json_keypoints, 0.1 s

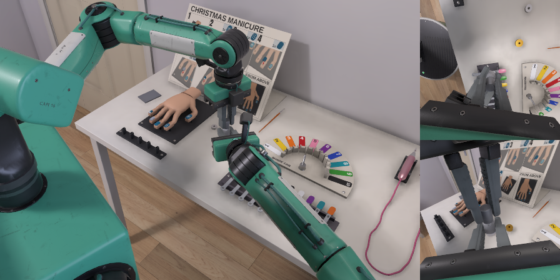R 556 126 147, 39 87 -30, 91 -41 0, 19. L 554 122 188, -1 0 -100, 100 -6 -1, 16. Base. Camera 63 -448 793, 45 59 -67, 79 -61 0
{"right": {"points": [508.4, 21.5, 183.9, 538.0, 133.7, 147.4, 573.3, 117.7, 147.5]}, "left": {"points": [555.0, 122.6, 307.6, 572.3, 121.3, 187.5, 536.2, 123.6, 187.7]}, "base": [0.0, 0.0, 0.000]}

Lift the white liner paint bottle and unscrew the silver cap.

{"right": {"points": [508.1, 21.7, 184.2, 540.1, 132.8, 147.9, 570.9, 118.8, 148.0]}, "left": {"points": [554.7, 122.5, 305.9, 568.9, 121.8, 185.8, 538.2, 124.0, 186.1]}, "base": [-0.1, 0.0, 0.000]}
